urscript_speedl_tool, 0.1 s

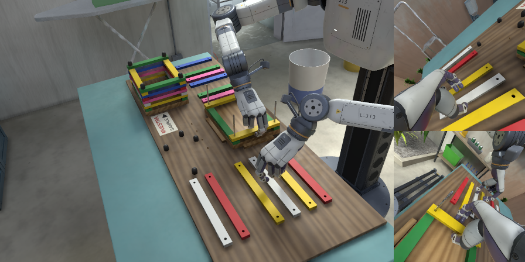R 123 697 858, -2 100 -1, 41 0 -91, 34, tips 15 23 124, 24 72 125, 6 71 125, -10 41 61, -22 40 56. L 143 691 646, 0 100 0, 93 0 37, 36, tips 15 -21 124, 24 -72 125, 6 -72 125, -10 -40 66, -21 -39 59. Base. Camera 756, -6 63 78, 99 10 0

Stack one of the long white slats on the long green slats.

speedl(in_tool([0.005, -0.063, -0.079, 0.00, 0.00, 0.00]), a=5) # right
rq_move(199) # right
set_thumb([0.000, 0.000, 0.000]) # right
set_index([0.000, 0.000, 0.000]) # right
set_middle([0.005, 0.009, 0.000]) # right
set_ring([0.000, 0.000, 0.000]) # right
set_little([0.000, 0.000, 0.000]) # right
speedl(in_tool([-0.006, -0.001, 0.065, 0.00, 0.00, 0.00]), a=5) # left
rq_move(160) # left
set_thumb([0.000, 0.000, 0.000]) # left
set_index([0.000, 0.000, 0.000]) # left
set_middle([0.000, 0.000, 0.000]) # left
set_ring([0.000, 0.000, 0.000]) # left
set_little([0.000, 0.000, 0.000]) # left
set_base([0.000, 0.000, 0.00])
